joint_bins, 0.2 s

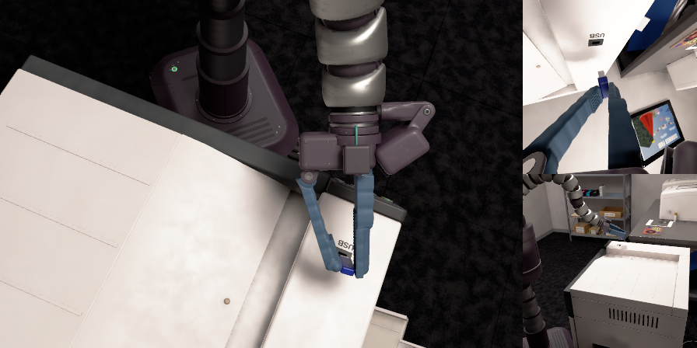R joints -17 19 26 27 3 -18 -19, 761 -92 1081, 82 -28 -49, 39 91 15, 17. Torso joints 426. Camera 815 -293 1775, -30 18 -94, 38 92 6

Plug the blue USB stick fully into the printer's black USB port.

105 134 133 129 133 110 149 0 128
